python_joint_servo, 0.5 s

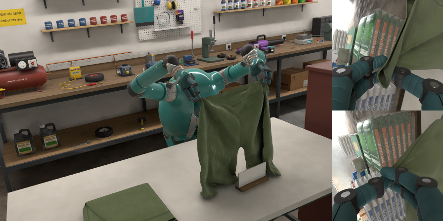R joints 123 91 -64 81 80 -64 -146, 684 -433 415, 86 -2 -50, -49 18 -85, 0, tips 0 -1 142, 12 -1 143, -12 8 147. L joints 139 35 -72 63 -110 60 -118, 717 -89 410, 80 -35 -48, -55 -11 -83, 0, tips 0 4 141, 12 -8 144, -12 -7 144. Torso joints 389. Base. Camera 1638 -1121 781, -82 46 -33, 51 85 -8
right.servo_j([2.155, 1.591, -1.119, 1.411, 1.404, -1.114, -2.557])
right.gripper.move(0.000)
right.move_thumb(0.000, -0.001, 0.142)
right.move_index(0.012, -0.001, 0.143)
right.move_middle(-0.012, 0.008, 0.147)
left.servo_j([2.420, 0.610, -1.263, 1.091, -1.916, 1.049, -2.058])
left.gripper.move(0.000)
left.move_thumb(0.000, 0.004, 0.141)
left.move_index(0.012, -0.008, 0.144)
left.move_middle(-0.012, -0.007, 0.144)
torso.move(0.389)
base.move(0.000, 0.000, 0.000)

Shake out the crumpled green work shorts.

right.servo_j([1.996, 1.860, -1.107, 1.720, 1.669, -1.068, -2.543])
right.move_thumb(0.000, 0.020, 0.127)
right.move_index(0.012, -0.015, 0.135)
right.move_middle(-0.012, -0.017, 0.133)
left.servo_j([2.340, 0.768, -1.260, 1.542, -1.894, 1.164, -1.798])
left.move_thumb(0.000, -0.015, 0.129)
left.move_index(0.012, 0.010, 0.135)
left.move_middle(-0.012, 0.010, 0.135)
